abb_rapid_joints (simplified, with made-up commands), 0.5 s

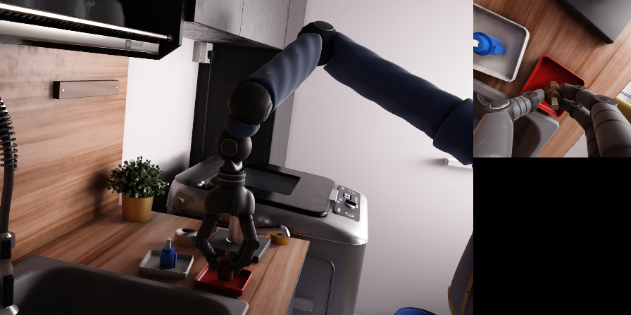R joints 116 22 -116 115 -67 18 -30, 651 -33 52, -4 -1 -100, -86 -50 4, 24, tips 0 -24 176, 15 23 178, -15 23 178. Torso joints 637. Camera 400 974 490, 24 -95 -19, -96 -26 11
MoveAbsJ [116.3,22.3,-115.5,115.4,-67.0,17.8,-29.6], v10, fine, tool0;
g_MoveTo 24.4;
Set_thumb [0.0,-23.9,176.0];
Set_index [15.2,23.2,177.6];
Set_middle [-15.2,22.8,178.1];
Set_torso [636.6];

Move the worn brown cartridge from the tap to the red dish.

MoveAbsJ [116.1,22.0,-116.3,115.4,-66.2,17.1,-29.4], v20, fine, tool0;
g_MoveTo 29.4;
Set_thumb [0.0,-27.0,176.1];
Set_index [15.2,26.6,177.7];
Set_middle [-15.2,26.0,178.1];
